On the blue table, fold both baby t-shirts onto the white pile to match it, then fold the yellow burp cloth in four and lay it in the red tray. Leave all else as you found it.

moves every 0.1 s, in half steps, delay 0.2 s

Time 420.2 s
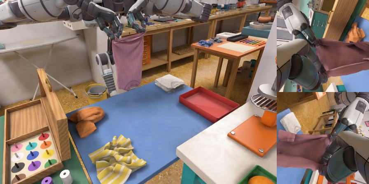C530 R471543462538574445584497554000t521554651i529571655m506567652e320519494 L504541484537574444581503558000t522447651i525428655m506435653e605535570

hold
hold
hold
hold
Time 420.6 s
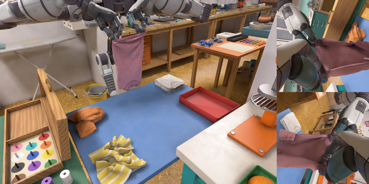C530 R471543462538574445584497554000t521554651i529571655m506567652e320519494 L504541484537574444581503558000t522447651i525428655m506435653e605535570

hold
hold
hold
hold
hold
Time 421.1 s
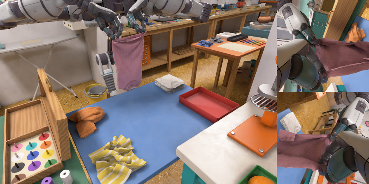C530 R471543462538574445584497554000t521554651i529571655m506567652e320519494 L504541484537574444581503558000t522447651i525428655m506435653e605535570

R488502516 L488500516
R477504533 L478502531
R475506536498500499500 L475504536501500498500e497490490
R479508529 L479510529
R490516515 L490516515503500500500
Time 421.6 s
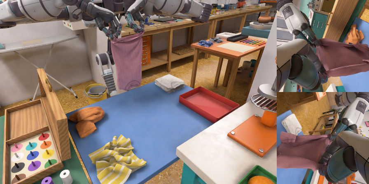C530 R469544466538574444584497554000t521554651i529571655m506567652e318518497 L501542488537574444582503558000t522447651i525428655m506435653e605535569

R501524498 L501524498
R512534484 L513532485
R516540477 L516542477
R518544474 L517546475
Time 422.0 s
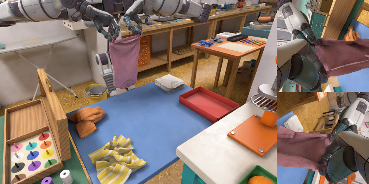C530 R466547469538574444584497554000t521554651i529571655m506567652e315517502 L499545491538574445582502558000t522447651i525428655m506435653e604536569

R517542473 L518546474
R518542471502500501500 L521540471502500501500
R520538468503500502500 L520538468503500502500
R523536465505500503500 L521538466503500502500
